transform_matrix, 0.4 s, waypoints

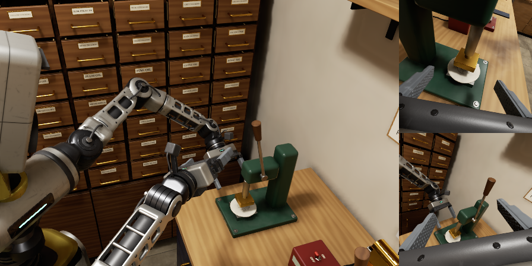R 384 312 380, 4 99 -16, 82 7 57, 110. L 378 550 104, 72 -48 -51, -56 -83 -1, 110. Camera 642 -303 938, -34 73 -59, 90 44 3
right matrix: -0.575 0.817 0.035 0.384 0.153 0.065 0.986 0.312 0.803 0.573 -0.163 0.380; gripper: 0.110
left matrix: 0.416 -0.560 0.716 0.378 -0.287 -0.828 -0.481 0.550 0.863 -0.005 -0.505 0.104; gripper: 0.110

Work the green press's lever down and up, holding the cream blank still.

right matrix: -0.574 0.818 0.040 0.384 0.155 0.060 0.986 0.308 0.804 0.572 -0.162 0.380
left matrix: 0.419 -0.569 0.708 0.372 -0.294 -0.823 -0.487 0.554 0.859 -0.004 -0.512 0.110
